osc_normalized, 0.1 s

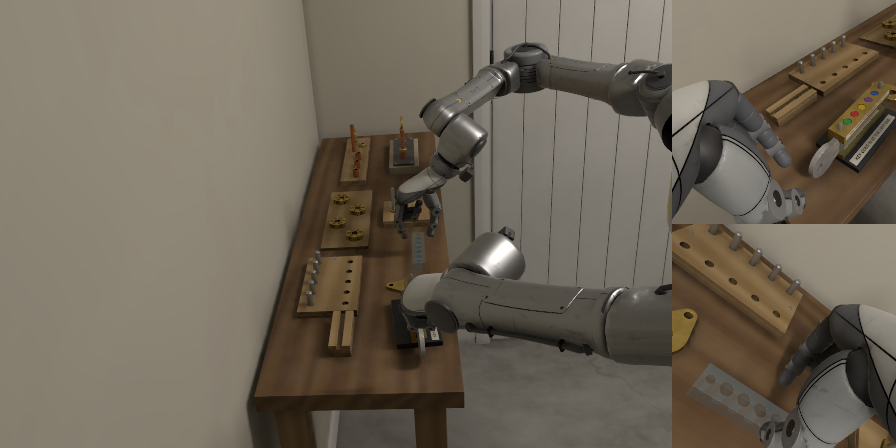R 590 -247 63, 0 0 -100, 100 1 0, 23, tips 14 23 134, 16 78 136, 7 47 80, -11 43 71. L 558 188 136, -16 -38 -91, -92 39 0, 12, tips 15 -31 134, 16 -71 136, 7 -47 80, -11 -44 71. Base. Camera 579 1118 810, 12 -88 -46, -99 -8 -10

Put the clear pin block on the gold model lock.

[0.000, 0.000, 0.000, 0.000, 0.000, 0.000, 0.56, 0.000, 0.000, 0.000, 0.000, 0.000, 0.000, 0.000, 0.000, 0.000, 0.000, 0.000, 0.000, 0.000, 0.000, 0.000, 0.000, 0.000, 0.000, 0.77, 0.000, 0.000, 0.000, 0.000, 0.000, 0.000, 0.000, 0.000, 0.000, 0.000, 0.000, 0.000, 0.000, 0.000, 0.000]
